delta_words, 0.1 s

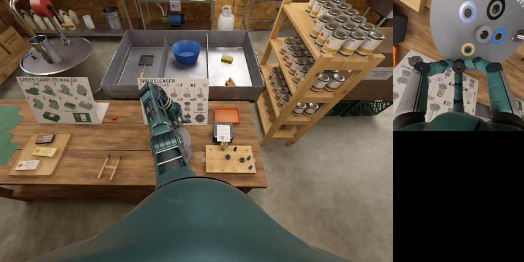R -115 695 480, 1 100 0, -100 1 1, 25, tips 0 -21 151, 20 11 152, -17 10 152. Base. Head 1 57. Camera 900, 0 84 54, 100 0 0

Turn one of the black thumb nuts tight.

R left 1 up 1 tipnear 1 ccw 10 open 2t500499499i500501499m498501499 B500500500
